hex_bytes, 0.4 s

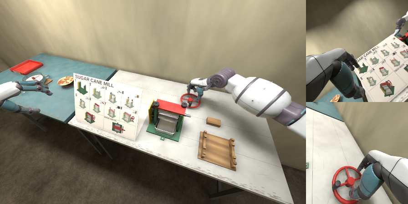R 277 587 595, -2 100 2, -44 -2 90, 44, tips 22 14 153, 22 103 155, 8 54 93. L -501 396 365, 29 85 45, -45 53 -72, 71, tips 21 -12 153, 34 -104 155, 9 -104 154. Base. Head 0 48. Camera 659, 0 74 67, 100 0 0

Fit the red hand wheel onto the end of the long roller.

82A822986800800800B5D80183C8008007B280080080080080080080080080080066A800800800800800800800800800800800800800800
